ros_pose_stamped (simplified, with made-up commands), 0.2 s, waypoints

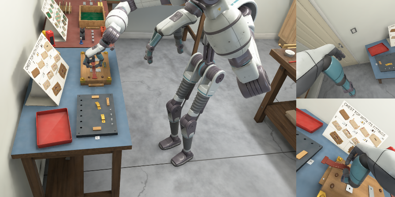R 661 -279 917, 1 0 -100, 94 -33 0, 7, tips 24 37 134, 27 74 136, 8 55 79. L 646 427 1414, 0 0 -100, -100 0 0, 119, tips 21 14 152, 30 -130 154, 6 -130 154. Base. Camera 1180 1110 1906, -45 -63 -64, -86 51 10
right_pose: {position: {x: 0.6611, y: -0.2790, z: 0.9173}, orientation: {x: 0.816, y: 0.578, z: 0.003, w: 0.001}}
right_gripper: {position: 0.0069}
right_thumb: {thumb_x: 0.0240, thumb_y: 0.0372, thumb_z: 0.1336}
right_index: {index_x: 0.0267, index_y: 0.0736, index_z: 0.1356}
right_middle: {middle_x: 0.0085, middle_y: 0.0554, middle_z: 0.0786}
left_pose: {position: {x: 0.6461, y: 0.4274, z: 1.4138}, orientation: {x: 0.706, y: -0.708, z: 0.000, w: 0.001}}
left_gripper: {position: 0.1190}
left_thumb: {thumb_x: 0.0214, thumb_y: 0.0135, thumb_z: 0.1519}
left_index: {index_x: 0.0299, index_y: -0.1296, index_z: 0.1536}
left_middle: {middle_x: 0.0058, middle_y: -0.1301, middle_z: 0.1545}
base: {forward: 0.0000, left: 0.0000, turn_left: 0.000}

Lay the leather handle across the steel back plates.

right_pose: {position: {x: 0.6381, y: -0.3279, z: 0.9174}, orientation: {x: 0.816, y: 0.578, z: 0.002, w: -0.001}}
right_gripper: {position: 0.0000}
right_thumb: {thumb_x: 0.0253, thumb_y: 0.0471, thumb_z: 0.1293}
right_index: {index_x: 0.0280, index_y: 0.0647, index_z: 0.1313}
right_middle: {middle_x: 0.0085, middle_y: 0.0550, middle_z: 0.0788}
left_pose: {position: {x: 0.6461, y: 0.4273, z: 1.4144}, orientation: {x: 0.706, y: -0.708, z: 0.000, w: 0.000}}
